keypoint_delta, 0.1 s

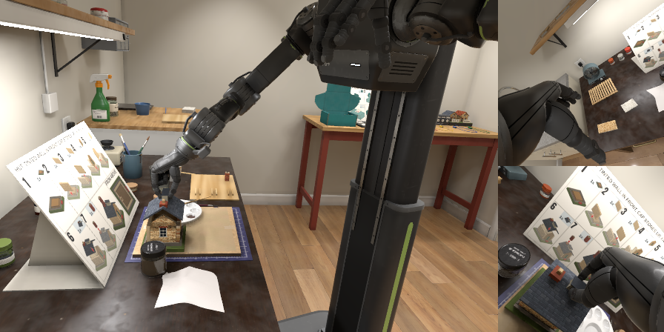R -186 339 771, -1 100 -2, -99 -2 -17, 4, tips 14 26 104, 13 49 105, 6 38 54, -9 36 48, -18 35 44. L 119 -9 408, 0 100 0, 92 0 39, 81, tips 13 10 103, 18 -89 104, 3 -90 105, -11 -90 102, -24 -88 86. Base. Camera 478, 2 31 95, 100 -7 0

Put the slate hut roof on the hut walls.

R500508500495499498504499500t501508498i501494498r500500500l500500500 L500500500 B500500500
